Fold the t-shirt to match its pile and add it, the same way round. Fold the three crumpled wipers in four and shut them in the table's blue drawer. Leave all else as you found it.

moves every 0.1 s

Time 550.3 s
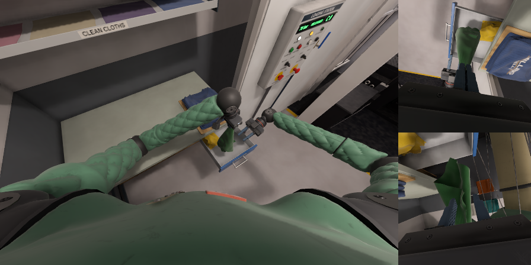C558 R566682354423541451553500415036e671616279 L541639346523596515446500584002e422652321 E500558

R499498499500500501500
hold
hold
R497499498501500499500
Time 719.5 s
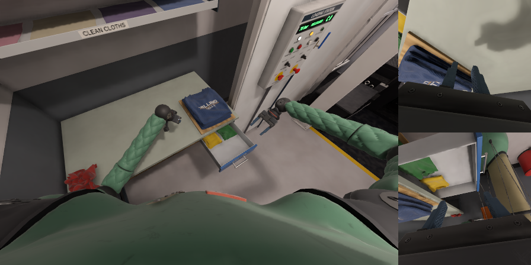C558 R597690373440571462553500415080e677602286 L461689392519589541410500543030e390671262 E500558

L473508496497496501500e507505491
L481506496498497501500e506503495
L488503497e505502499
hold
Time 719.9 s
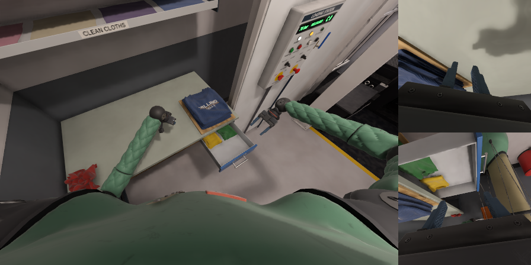C558 R597690373440571462553500415080e677602287 L454692391517591539408500539030e391672258 E500558

hold
L499498499500500500500
hold
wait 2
L496497499500499500500e505501504
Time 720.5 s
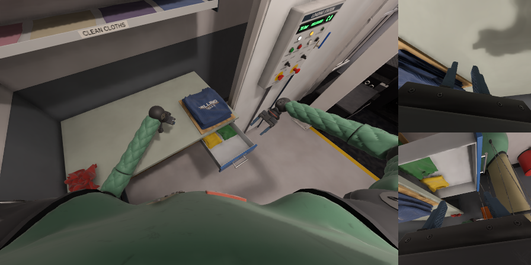C558 R597690373440571462553500415080e677602287 L453692390516591539408500539030e391672258 E500558

L490495500e508502501
L484493500500498499500e510504498
L478492499500497499500e512506494
L473492497501496499500e515507492
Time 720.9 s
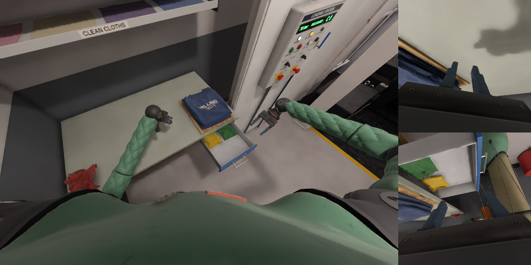C558 R597690373440571462553500415080e677602286 L447690391516591539407501536030e394674255 E500558

L466490495501495499500e518508489
L460491492500494499500e519508487
L453493488499493499500e522508484
L446495483499493500500e523508482
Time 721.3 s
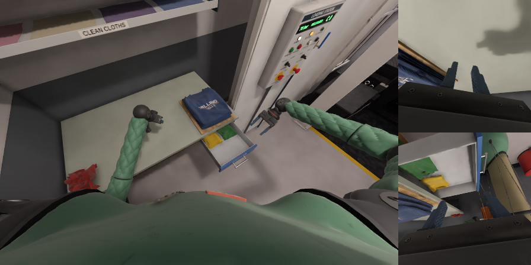C558 R597690373440571462553500415080e677602287 L431687388515590541404503528030e401677247 E500558

L442498476499492500500e525509479
L436501468498491500500e526509476
L434504460497490500500e527507475
L432507452496490501500e527505474
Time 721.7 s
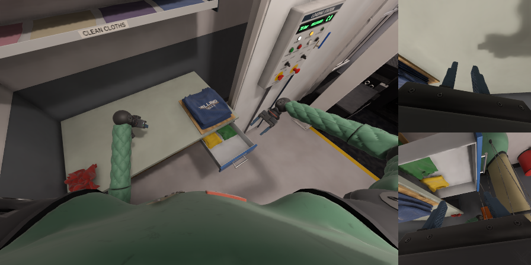C558 R597690373440571462553500415080e677602287 L406687376510591540402504517030e411681236 E500558

L432510444495490501500e527504473
L435511437494490501500e526503473
L438512431493489501500e526502473
L443512427493490502500e525501473
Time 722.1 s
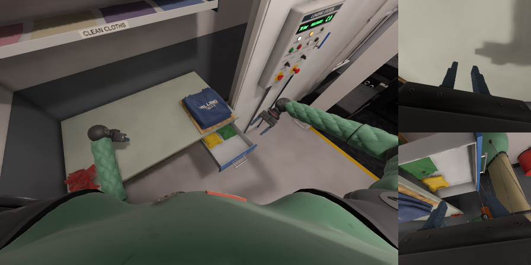C558 R597690374440571462553500415080e677602287 L379691350505594534400504502030e423682222 E500558

L448512424492491502500e524500474
L454511422492491501500e523498474
L461509424493491501500e521497476
L467508428493492501500e519497478
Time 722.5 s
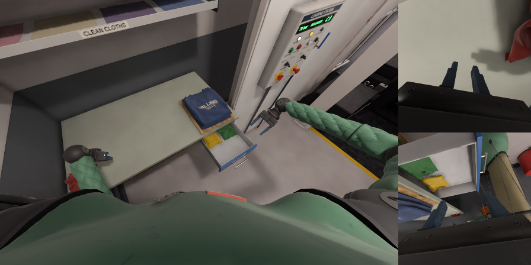C558 R597690374440571462553500415080e676602288 L362695323500597526400503491030e433681211 E500558

L473506433493493501500e517497481
L479503442494495500500e514497485
L484502452495496500500e511497488
L488502463496496500500e508498491
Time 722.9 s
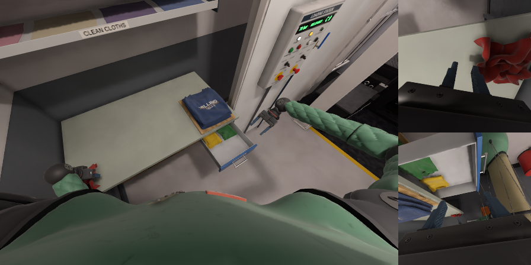C558 R597690374440571462553500415080e676602288 L351698295498599517402501481030e440680203 E500558

L492501476497497501500e505499495
L496500486e502499498
L498500495499500500500e500500501
hold
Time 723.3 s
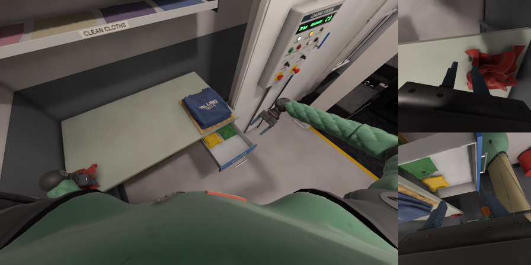C558 R597690374440571462553500415080e676602288 L349698288497599514402500479030e441679201 E500558

hold
L500499499
L499500499499499500503
L499504498498498501500
